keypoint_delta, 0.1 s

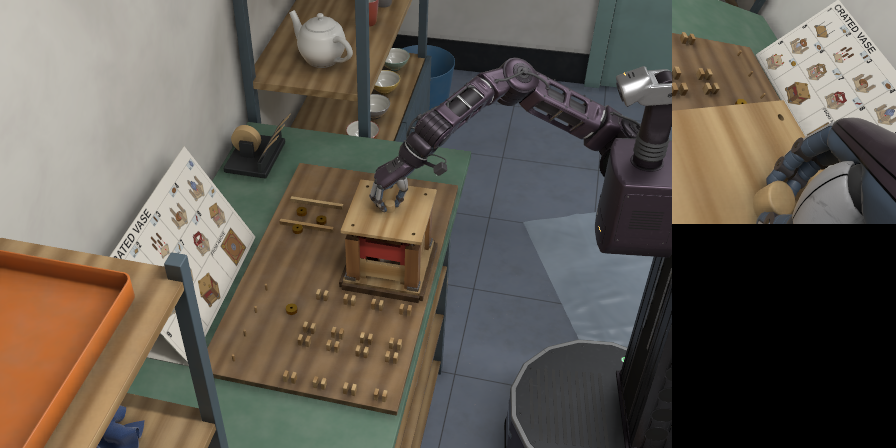R 71 1255 1458, -1 100 0, -97 -1 -24, 16, tips 13 26 104, 20 55 105, 5 54 105, -8 36 47, -18 35 43. Base. Camera 1468, -3 67 74, 100 4 0

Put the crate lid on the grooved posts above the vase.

R500505501485500496514500503t502520493i498490497m499491497r500499501l500500500 B500500500
